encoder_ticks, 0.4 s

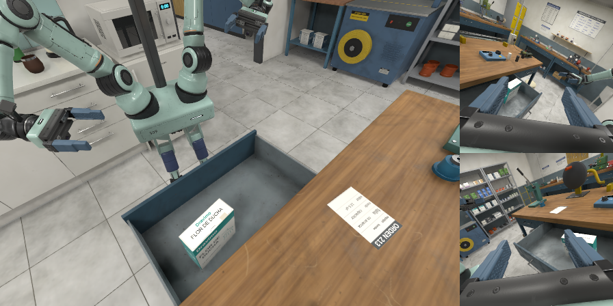R joints 33 9 -10 114 65 90 51, 351 -259 1110, 44 89 -11, 88 -45 -16, 94. L joints 22 -26 -23 129 63 83 74, 252 252 1218, 64 -76 -9, -73 -64 25, 94. Torso joints 339. Camera 899 -128 1439, -63 29 -72, 47 88 -5
2419,2145,1935,3340,2792,3068,2628,94,2298,1753,1782,3520,2767,2997,2888,94,339

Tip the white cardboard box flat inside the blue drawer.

2417,2142,1937,3335,2794,3069,2634,94,2294,1758,1796,3518,2771,2982,2888,94,337
